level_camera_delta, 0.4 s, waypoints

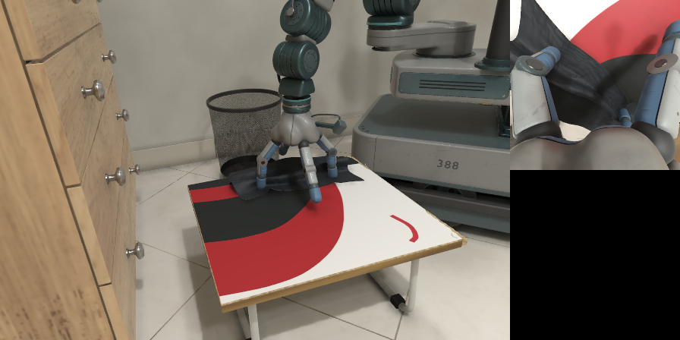R 73 387 739, 0 100 -1, -98 0 -20, 150, tips 0 -85 157, 124 0 138, 0 84 157, -124 0 138. Camera 609, -3 44 90, 100 6 0

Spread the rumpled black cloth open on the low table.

R489503551500493500486t500502501i500500501m500499500r500500501
